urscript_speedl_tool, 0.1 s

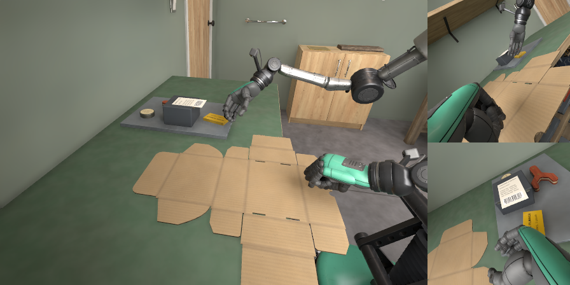R 79 333 751, -21 51 -84, -80 40 44, 34, tips 15 24 124, 21 72 125, 4 74 125, -12 75 122, -27 77 109. L 251 386 454, -35 89 28, 69 45 -56, 0, tips 21 -44 80, 18 -48 125, 6 -43 74, -10 -40 66, -22 -39 60. Base. Camera 425, 1 51 86, 100 -2 0

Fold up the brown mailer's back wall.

speedl(in_tool([0.042, 0.044, 0.044, 0.16, 0.60, 0.85]), a=5) # right
rq_move(150) # right
set_thumb([0.000, 0.000, 0.000]) # right
set_index([0.000, 0.000, 0.000]) # right
set_middle([0.000, 0.000, 0.000]) # right
set_ring([0.000, 0.000, 0.000]) # right
set_little([0.000, 0.000, 0.000]) # right
speedl(in_tool([0.027, 0.039, 0.061, 0.07, 0.02, -0.01]), a=5) # left
rq_move(255) # left
set_thumb([0.000, 0.000, 0.000]) # left
set_index([0.000, 0.000, 0.000]) # left
set_middle([0.000, 0.000, 0.000]) # left
set_ring([0.000, 0.000, 0.000]) # left
set_little([0.000, 0.000, 0.000]) # left
set_base([0.000, 0.000, 0.00])
